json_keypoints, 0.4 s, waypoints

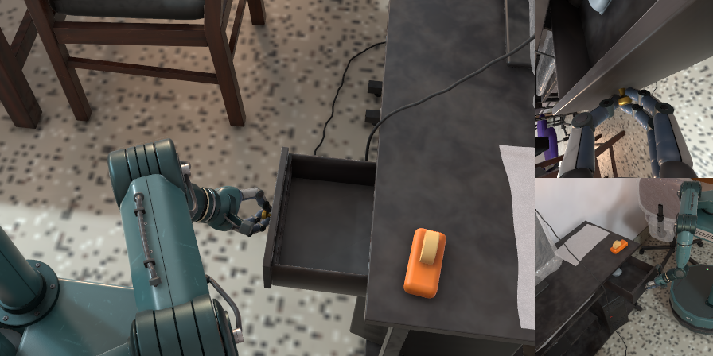R 193 462 39, 66 34 -67, -25 -74 -62, 0, tips 0 -10 122, 10 8 123, -10 1 121. Camera 314 -127 1138, -10 51 -85, 99 14 -3
{"arm": {"points": [113.6, 421.3, 118.9, 195.5, 469.7, 45.1, 190.5, 454.5, 32.4], "thumb": [0.0, -10.2, 122.0], "index": [9.7, 8.3, 122.7], "middle": [-9.7, 0.9, 121.4]}}

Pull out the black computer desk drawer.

{"arm": {"points": [80.4, 419.1, 120.8, 161.1, 468.4, 46.2, 156.2, 453.5, 33.8], "thumb": [0.0, 16.4, 104.8], "index": [9.7, -15.3, 110.1], "middle": [-9.7, -11.6, 114.2]}}
